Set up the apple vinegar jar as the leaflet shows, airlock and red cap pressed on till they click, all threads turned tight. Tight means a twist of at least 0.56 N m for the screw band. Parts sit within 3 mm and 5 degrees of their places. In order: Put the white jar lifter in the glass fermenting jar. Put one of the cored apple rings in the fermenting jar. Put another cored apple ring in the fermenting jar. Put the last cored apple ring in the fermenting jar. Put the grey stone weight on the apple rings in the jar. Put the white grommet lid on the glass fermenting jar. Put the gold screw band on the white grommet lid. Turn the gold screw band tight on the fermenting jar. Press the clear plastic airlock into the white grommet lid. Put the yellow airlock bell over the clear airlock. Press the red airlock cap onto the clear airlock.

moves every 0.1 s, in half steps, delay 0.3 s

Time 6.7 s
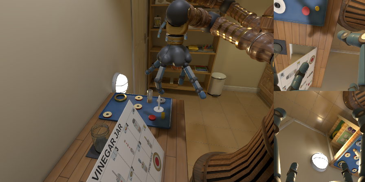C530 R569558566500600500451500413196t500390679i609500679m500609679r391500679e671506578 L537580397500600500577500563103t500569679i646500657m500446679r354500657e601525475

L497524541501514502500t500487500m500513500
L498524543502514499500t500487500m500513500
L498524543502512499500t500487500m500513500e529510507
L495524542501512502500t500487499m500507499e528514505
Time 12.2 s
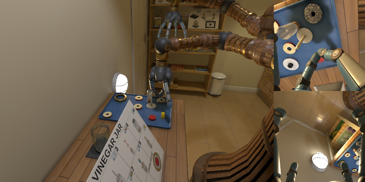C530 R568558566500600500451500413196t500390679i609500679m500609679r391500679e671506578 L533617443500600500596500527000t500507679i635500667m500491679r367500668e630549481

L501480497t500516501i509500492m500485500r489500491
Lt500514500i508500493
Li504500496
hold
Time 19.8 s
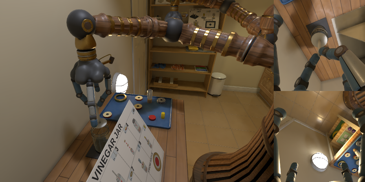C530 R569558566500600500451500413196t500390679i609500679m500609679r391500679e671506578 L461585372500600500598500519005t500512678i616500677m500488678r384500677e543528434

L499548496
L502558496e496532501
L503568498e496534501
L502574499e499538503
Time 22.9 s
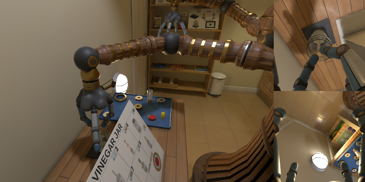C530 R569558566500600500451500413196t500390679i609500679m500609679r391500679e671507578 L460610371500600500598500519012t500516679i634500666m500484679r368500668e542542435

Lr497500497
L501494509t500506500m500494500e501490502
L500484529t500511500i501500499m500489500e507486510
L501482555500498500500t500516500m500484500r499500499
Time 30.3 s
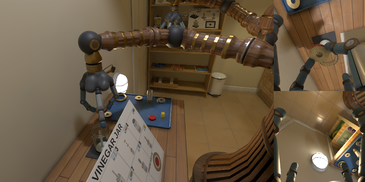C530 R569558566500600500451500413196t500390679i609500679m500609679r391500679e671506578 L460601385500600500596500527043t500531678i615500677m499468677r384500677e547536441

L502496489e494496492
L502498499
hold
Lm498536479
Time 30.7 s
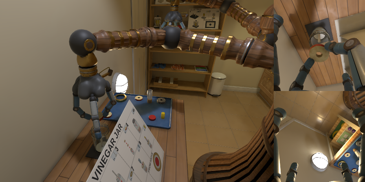C530 R568558565500600500451500413196t500390679i609500679m500609679r391500679e671506578 L460598370500600500596500527043t500531678i615500677m501469677r384500677e542535434

L502500496500502500500
L501508497
L501526497
L501538497
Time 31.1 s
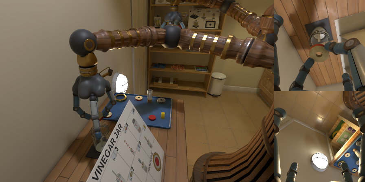C530 R568558566500600500451500413196t500390679i609500679m500609679r391500679e671506578 L460598371500600500596500527043t500531678i615500677m501469677r384500677e542535434

L499544498
L500542500
L502536499e500516500
L503524498
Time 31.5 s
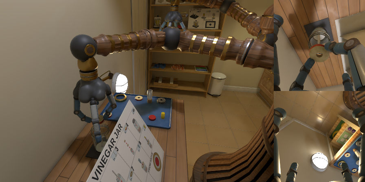C530 R568558566500600500451500413196t500390679i609500679m500609679r391500679e671506578 L460603370500600500597500526043t500531678i615500677m500469677r384500677e542538434

L503510498
hold
hold
Lt500482491m499528485
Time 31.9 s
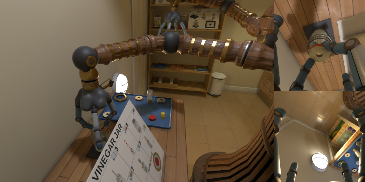C530 R568558566500600500451500413196t500390679i609500679m500609679r391500679e671507577 L460611370500600500596500526043t500531678i615500677m500469677r384500677e542541435

Lt500494497m500510496
Lt500501500m500499500
Lt500501500m500499500
Lt500501500m500499500
Lt500501499m500499499
Lt500505500i506500497m500495500r495500497
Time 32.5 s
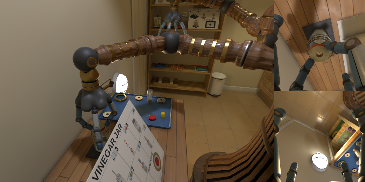C530 R568558566500600500451500413196t500390679i609500679m500609679r391500679e671506577 L460611370500600500597500526047t500533678i615500677m500467678r384500677e542541435

Lt500513500i518500491m500487500r483500491
Lt500514501i520500489m500486501r479500488
Lt500509500i519500488m500490500r483500489
Li513500490m500496500r487500490
Li510500492m500499500r490500492
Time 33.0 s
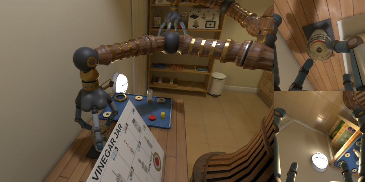C530 R568558566500600500451500413196t500390679i609500679m500609679r391500679e671506577 L460611370500600500597500526059t500539678i622500674m500461678r379500674e542541435

Li507500494r494500496
Lr496500497
Lr498500498
hold
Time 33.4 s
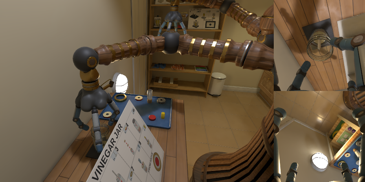C530 R568558566500600500451500413196t500390679i609500679m500609679r391500679e671506577 L460611370500600500596500526077t500548678i642500661m500452678r359500661e542541435

hold
L507484514
L513470537t500498500m500502500
L520476569500502500500t500496500m500504500
L526494591e546502556
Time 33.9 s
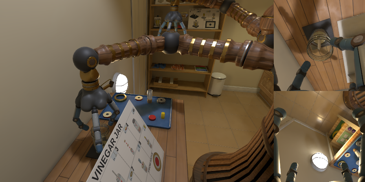C530 R568558566500600500451500413196t500390679i609500679m500609679r391500679e671506577 L460611370500600500597500526077t500548678i646500658m500451678r355500657e542541435

L523506603500504500500t500496500m500504500e548506556
L514512605500504500500t500496500m500504500e546510549
L508518604502504499500m500504500e539512539
L503520603502504499500t500495498i498500502m500509497r501500502e534514532
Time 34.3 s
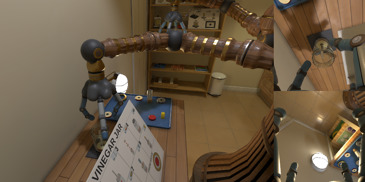C530 R569558566500600500451500413196t500390679i609500679m500609679r391500679e671506577 L464607384500600500597500525071t500545678i646500658m500454678r354500657e549540444

L498518603500504500500t500499500i501500500m500501500r499500500e528514527
L495520603500504500500t500496499i499500501m500507498r502500502e527512522
L494520604503504501500t500489496i496500503m500515494r506500505e519514516
L493520602503504501500t500500501i500500499m500501500r501500501e516518513
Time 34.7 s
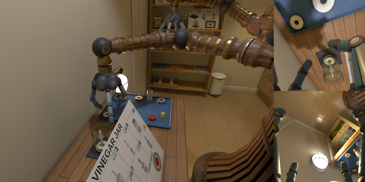C530 R569558566500600500451500413196t500390679i609500679m500609679r391500679e671506578 L466611408500600500597500523062t500541678i646500658m500459678r354500657e560542454

L495518603501504502500t500505502i504500496m500493503r495500496e513510513
L501526601502504499500i508500493m500489505r495500496e514514510
Re490506500 L511522601503504501500i508500493r496500496e519514514
L525524597501504502500i505500496r498500498e528518520
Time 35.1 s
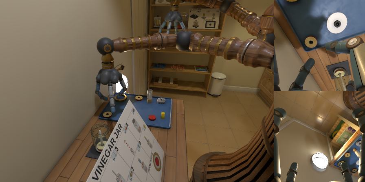C530 R569558566500600500451500413196t500390679i609500679m500609679r391500679e671506578 L465614429500600500598500520044t500533676i641500662m500469674r360500663e565544459

L546524588501504502500i501500499e545516530
L563524578503504501500e560518534
L579524565503504501500e570516539
L588518554501504502500e576508540
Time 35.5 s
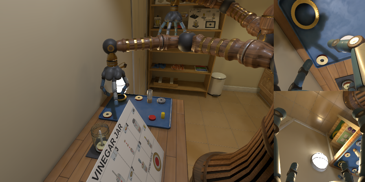C530 R568558566500600500451500413196t500390679i609500679m500609679r391500679e671506578 L467621454500600499598500517062t500541679i647500657m500460679r355500658e571547463

L598522540500504500500e587518538
L596514534e588512532
L581514522499502498500
L558512514
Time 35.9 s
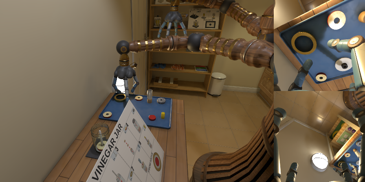C530 R569559566500600500451500413196t500390679i609500679m500609679r391500679e671507578 L483626469500600500599500514062t500541679i646500657m500460679r354500658e588550472

L529504504
L509500499
hold
hold
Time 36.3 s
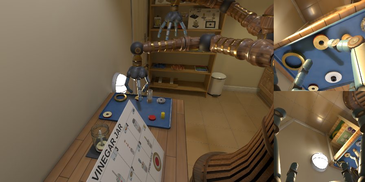C530 R569558566500600500451500413196t500390679i609500679m500609679r391500679e671506578 L501629475499600500599501513062t500541679i646500657m500460679r354500658e606552478

L501518497
L502536496
L502544496e488522496
L501542497
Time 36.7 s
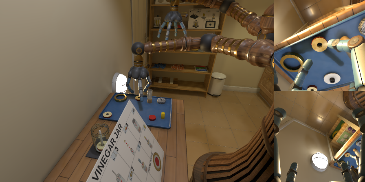C530 R568558566500600500451500413196t500390679i609500679m500609679r391500679e671506578 L502630475500600500599500513062t500541679i646500657m500460679r354500658e607552478

L501538497
L501528497
L503516498
hold
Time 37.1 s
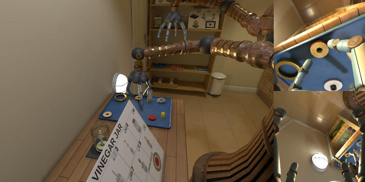C530 R569558566500600500451500413196t500390679i609500679m500609679r391500679e671506577 L502639475500600500599500513062t500541679i646500657m500460679r354500658e606556478

hold
Lt500498500m500502500
Lt500496500m500505500
hold
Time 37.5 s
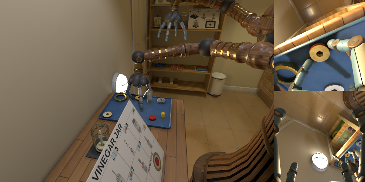C530 R569558566500600500451500413196t500390679i609500679m500609679r391500679e671506578 L502642475500600500599500513062t500541678i646500657m500460679r354500658e606559477

Lt500496500
Lt500496501m500506500
L503504498t500496501
Lt500495500m500506500
Lt500498499m500503499
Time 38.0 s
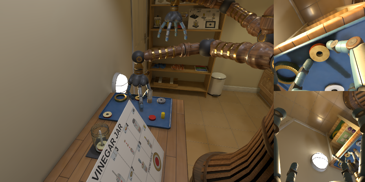C530 R568558566500600500451500413196t500390679i609500679m500609679r391500679e671506577 L502642475499600500599501513056t500537679i646500657m500461679r354500658e606559477

Lt500489494i497500503m500517492r503500503
Lt500479489i494500506m500531484r507500506
Lt500473485i493500506m500539477
Li492500506m500537479r508500506
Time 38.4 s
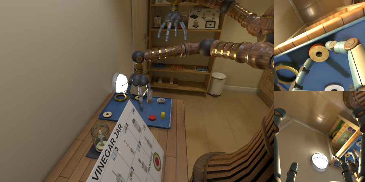C530 R569558566500600500451500413196t500390679i609500679m500609679r391500679e671506577 L502642475500600500599500513051t500534680i646500657m500464680r354500658e606559477

Lt500475487i492500506r508500506
Li492500506r508500506
Li492500505r508500505
L498498497i492500505r508500505
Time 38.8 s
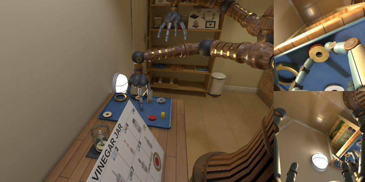C530 R569558566500600500451500413196t500390679i609500679m500609679r391500679e671506577 L502643475500600500599500513045t500532677i639500663m501467678r361500664e606559477

L489480495i492500505m498535480r508500505
L479458490i492500505r508500505
L464446469i492500504r507500504e454470490
L449444443502498499500e440468483
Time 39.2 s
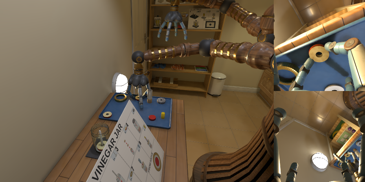C530 R569558566500600500451500413196t500390679i609500679m500609679r391500679e671506577 L502643475500600500599500513045t500531677i629500670m501467678r371500671e606559477

L448450424502496499500e438476480
L452454416i496500502e445482480
L459458412500498500500e449484479
L464460408500496500500e444484475
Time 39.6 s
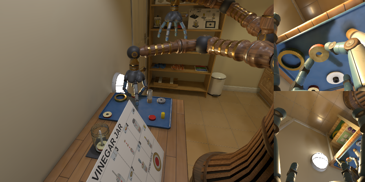C530 R569558566500600500451500413196t500390679i609500679m500609679r391500679e671506578 L494633469500600500599500513045t500531677i620500675m501467678r379500675e598553475

L467462406e446486474
Re492504498 L469466402498498501500e447486473
L472468403498496501500e444488471
L472464406500496500500e444486468
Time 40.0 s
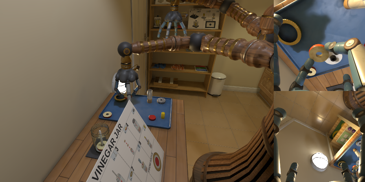C530 R568558566500600500451500413196t500390679i609500679m500609679r391500679e671506578 L484623451500600501599499516044t500531677i616500677m501467678r380500676e586548471

L472466403e445488465
Re490502500 L474468402500498500500e442488462
L475470400500496500500e443490459
Re491510501 L476468402e443488456
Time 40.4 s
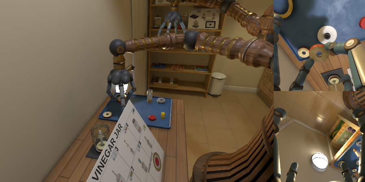C530 R568558566500600500451500413196t500390679i609500679m500609679r391500679e671506577 L477616430500600501598500518044t500531677i616500677m501467678r380500676e575545465

L476468402498498501500e444484454
L475470400498496501500e443486449
L474470402e444488446
L475472400e443490442
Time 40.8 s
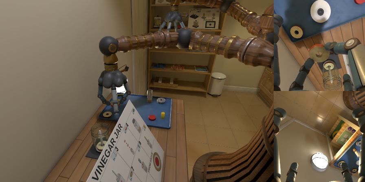C530 R568558566500600500451500413196t500390679i609500679m500609679r391500679e671506578 L471609409500600501598500520044t500531677i616500677m501467678r380500676e563541457

L476472402500498500500e446488440
L479474405500496500500
L483478422
L488484443
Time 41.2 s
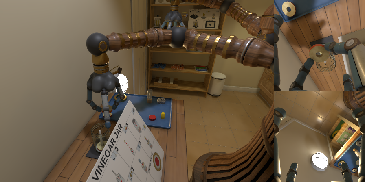C530 R569558566500600500451500413196t500390679i609500679m500609679r391500679e671506578 L465603388500600500598500521044t500531677i616500677m501467678r380500676e551537446

L494490470
hold
L502498499m497535480r501500500
hold
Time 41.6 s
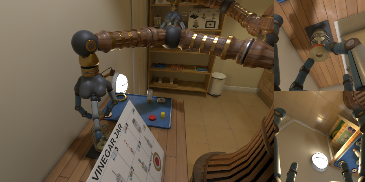C530 R568558565500600500451500413196t500390679i609500679m500609679r391500679e671506578 L461599373500600501597499523044t500531677i616500677m501467678r380500676e543535435

L501502497
L501518497r503500501
L499534498e496518498
L499542498e496522498
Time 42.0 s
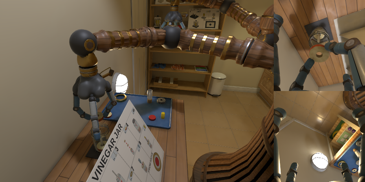C530 R569558566500600500451500413196t500390679i609500679m500609679r391500679e671506578 L460598370500600500597500523045t500531677i616500677m499467678r381500676e542535434

L499542498e496526498
L502540499e499524498
L502530499
L503518498
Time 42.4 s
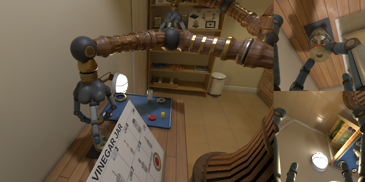C530 R568558566500600500451500413196t500390679i609500679m500609679r391500679e671506578 L460604370500600500597500523045t500531677i616500677m499467678r383500677e542538434

hold
hold
hold
Lt500482491m500527486
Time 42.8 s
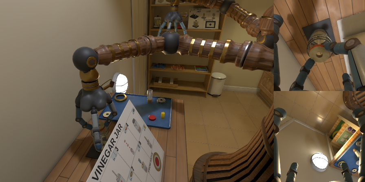C530 R568558566500600500451500413196t500390679i609500679m500609679r391500679e671507577 L460611370500600500597500523045t500531677i616500677m499467678r384500677e542542434

Lt500494497m500510496
Lt500501500m500499500
Lt500501500
Lt500501500m499499500
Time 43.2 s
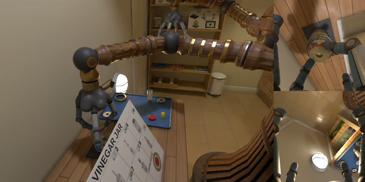C530 R568558566500600500451500413196t500390679i609500679m500609679r391500679e671507577 L460611370500600500597500523045t500532678i616500677m499467678r384500677e542542435

Lt500501499m500499499
Lt500505500i505500497m500495500r495500497
Lt500513500i517500491m501488500r484500491
Lt500514501i517500490m501487501r480500488
Lt500509501i516500490m501491501r480500488
Li514500490r485500489
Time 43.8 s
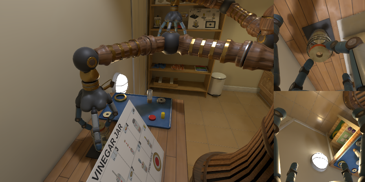C530 R568558566500600500451500413196t500390679i609500679m500609679r391500679e671507577 L460611370500600500597500523053t500536678i617500677m499463678r383500676e542542435

Li512500490m500499500r490500492
Li509500493
Lr495500496
Li505500496
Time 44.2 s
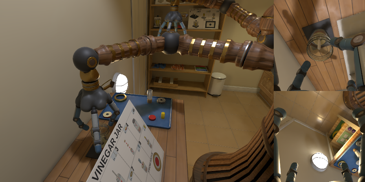C530 R568558566500600500451500413196t500390679i609500679m500609679r391500679e671507577 L460611370500600500597500523078t500549679i637500665m500451679r359500662e542542435

Li503500497
hold
L501496502
L505482514
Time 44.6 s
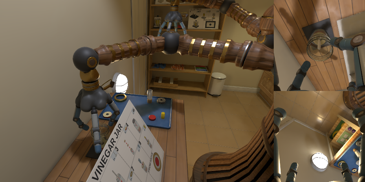C530 R568558566500600500451500413196t500390679i609500679m500609679r391500679e671507577 L460611370500600500597500523078t500549679i644500659m500451679r356500659e542542435

L509472530500498500500t500497500m500503500
L516482562500494500500t500495500m500505500
L520502588500490500500t500495500m500505500e540508550
L519520598500490500500t500495500m500505500e547512555
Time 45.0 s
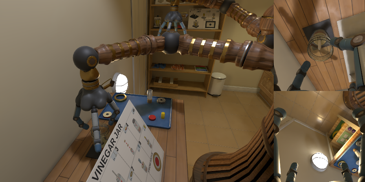C530 R568558566500600500451500413196t500390679i609500679m500609679r391500679e671507577 L460610372500600500597500523078t500549679i646500658m500451679r354500658e543541435

L516528598500490500500t500499500m500501500e542514547
L511534597500490500500t500493498i498500502m500510497r501500501e537522540
L504536594500490500500t500498500i501500500m500502500r500500499e533526533
L499544590500490500500t500494498i498500502m500509497r501500501e524526525
